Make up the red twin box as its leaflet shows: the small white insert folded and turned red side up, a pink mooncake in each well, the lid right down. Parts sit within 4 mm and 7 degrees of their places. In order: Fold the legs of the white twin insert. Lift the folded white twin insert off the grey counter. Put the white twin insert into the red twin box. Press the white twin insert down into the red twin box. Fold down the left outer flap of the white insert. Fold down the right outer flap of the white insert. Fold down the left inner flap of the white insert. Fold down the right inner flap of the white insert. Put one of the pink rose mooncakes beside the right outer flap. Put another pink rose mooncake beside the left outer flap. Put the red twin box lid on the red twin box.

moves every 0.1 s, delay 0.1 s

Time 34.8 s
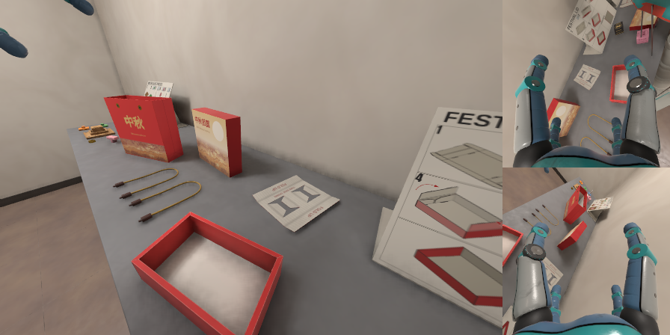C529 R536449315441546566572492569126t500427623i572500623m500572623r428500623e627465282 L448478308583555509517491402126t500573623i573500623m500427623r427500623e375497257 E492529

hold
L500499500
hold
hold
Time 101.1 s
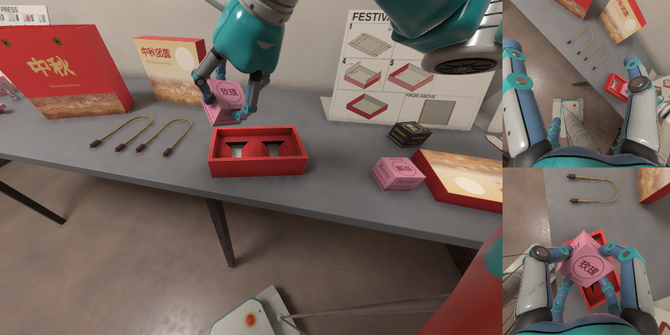C546 R492530321463587534584516551053t500466622i532500623m500532623r468500623e577508322 L418478279503580560514440579126t500572623i596500608m500427623r405500610e376425188 E471546

Ri471506487r530506487 L500499499 B509487444
Ri471506487r530506487 B508485455
Ri471506487r530506487 B507483468
R499498499i471506487r530506487 B505482473
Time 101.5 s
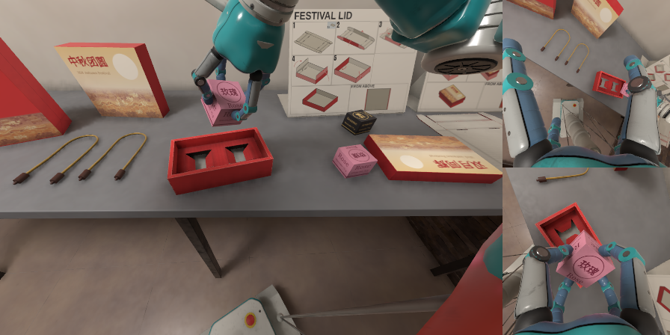C546 R492530321463587534584516551053t500466622i532500623m500532623r468500623e577508321 L418478279503580560514440579126t500572623i596500608m500427623r405500610e375425188 E471546

Ri471506487r530506487 B503480480
Ri471506487r530506487 B501479484
Ri471506487r530506487 L501498497 B500478489
Ri471506487r530506487 B499477493
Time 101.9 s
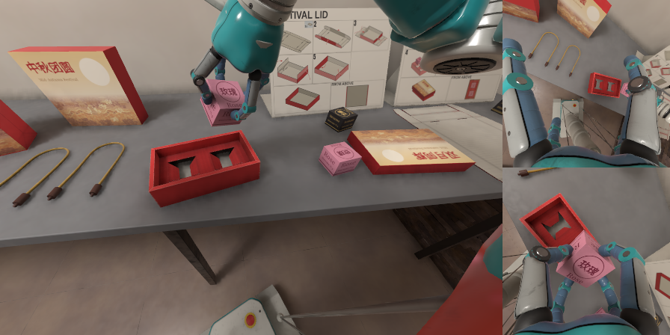C546 R492530321463587534584516551053t500466622i532500623m500532623r468500623e577507321 L418478279503580560514440579126t500572623i596500608m500427623r405500610e376425188 E471546

Ri471506487m499470486r530506487
Ri471506487m499470486r530506487
Ri471506487r530506487
Ri471506487m499469486r530506487
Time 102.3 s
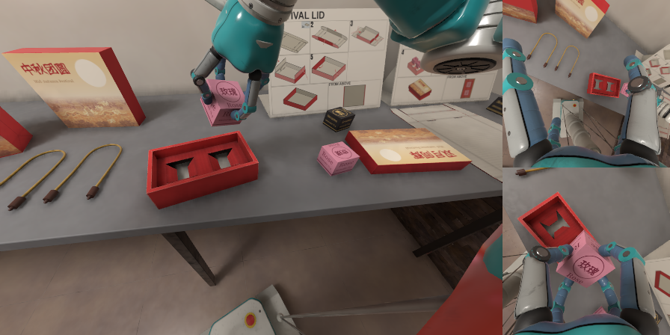C546 R492530321463587534584516551053t500466622i532500623m500532623r468500623e577508322 L418478279503580560514440579126t500572623i596500608m500427623r405500610e375425188 E471546

Ri471506487m499469486r530506487
Ri471506487r530506487
Ri471506487m499470486r530506487
Ri471506487m499470486r530506487
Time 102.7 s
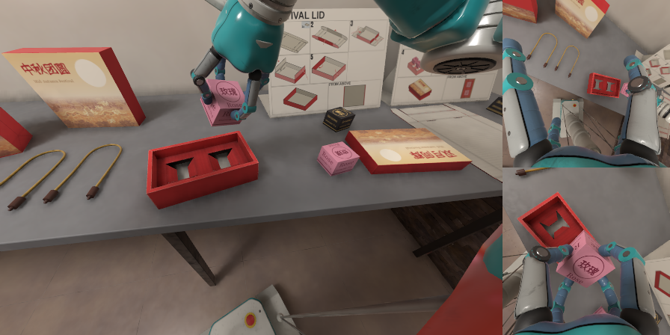C546 R492530321463587534584516551053t500466622i532500623m500532623r468500623e577508321 L418478279503580560514440579126t500572623i596500608m500427623r405500610e376425188 E471546

Ri471506487r530506487
Ri471506487m499469486r530506487 B500500500
R499501499500501498500i471506487m499469486r530506487
R497505500499502495500i471506487m499469486r530506487e490495504
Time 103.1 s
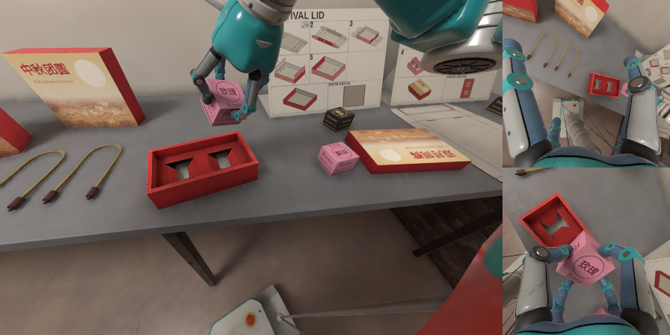C545 R492529321463587534584516551053t500466622i532500623m500532623r468500623e577508322 L418478279503580560514440579126t500572623i596500608m500427623r405500610e375425188 E471546

R496509497497504491500i471506487m499470486r530506487e482487509
R494514497496507485500i471506487m499470486r530506487e470481512 L502498497
R490520499495509481500i471506487r530506487e460479511
R488523500494510479500i471506487m499469486r530506487e456478508
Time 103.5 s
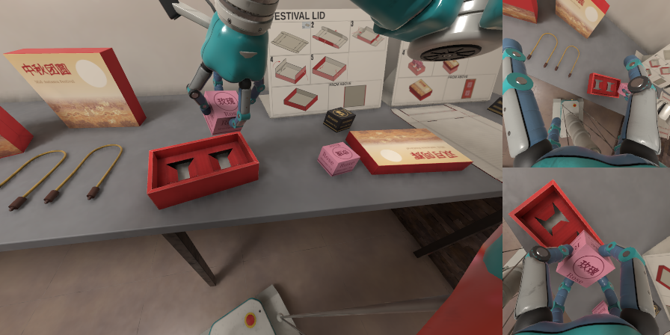C545 R490534321478592532589506546053t500466622i532500623m500532623r468500623e568503325 L418478279503580560514440579126t500572623i596500608m500427623r405500610e375425188 E471546

R490521499495509481500i471506487m499469486r530506487e460482504
R493516497496507485500i471506487m499470486r530506487e467486500
R495512497497505490500i471506486m499470486r530506486e477490499
R497508499498503495500i471506487r530506487e487492500
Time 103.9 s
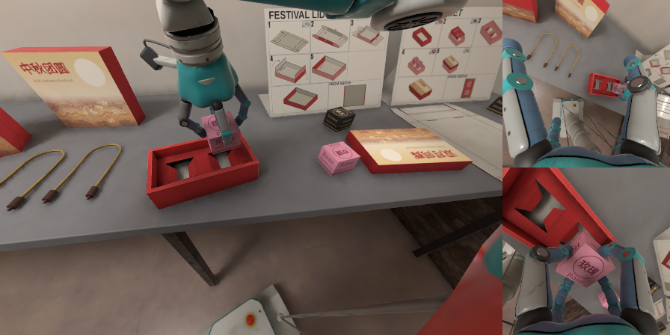C546 R487544320508596525593484534053t500466622i532500623m500532623r468500623e552495327 L418478279503580560514440579126t500572623i596500608m500427623r405500610e376425188 E471546

R499506500499501498500i471506487m499469486r530506487e495495501
R500503500i471506487m499469486r530506487e498495501
R501501499i471506487m499469486r530506487e499496501
Ri471506486m499470486r530506486
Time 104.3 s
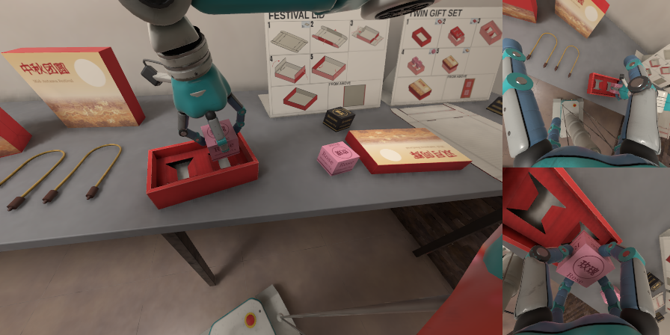C546 R486547320513596523592479532053t500466622i532500623m500532623r468500623e548492327 L418478279503580560514440579126t500572623i596500608m500427623r405500610e376425188 E471546

Ri471506487m499470486r530506486 L500499499
Ri471506487r530506486
Ri471506487m499469486r530506487
R500504502t500513496i471506487m499469486r530506487
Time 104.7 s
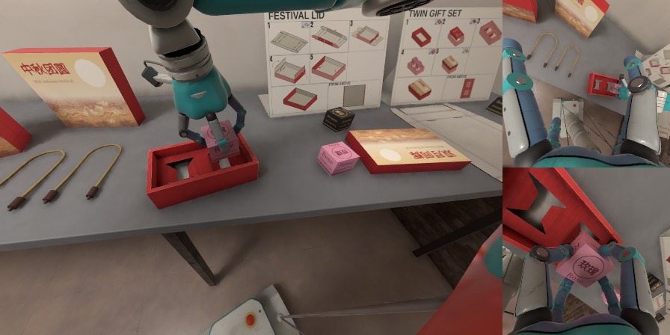C546 R486548320513596523593480532053t500466622i532500623m500532623r468500623e548492327 L418478279503580560514440579126t500572623i596500608m500427623r405500610e376425188 E471546

R500512506499500501500i471506487m499469486r530506487
R499515506498500502500i471506487r530506486
R499511503i471506487m499469486r530506486
R499508499i471506487m499469486r530506486
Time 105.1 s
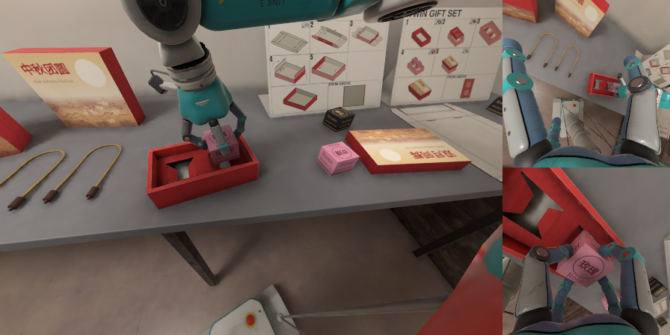C546 R485552322512597522593481532053t500466622i532500623m500532623r468500623e549493327 L418478279503580560514440579126t500572623i596500608m500427623r405500610e376425188 E471546

R498505496i471506487m499469486r530506487
R499505496500500501500i471506487m499469486r530506486
R502506497499500503500i471506486m499470486r530506486
R503508500496500503500i471506487m499469486r530506486
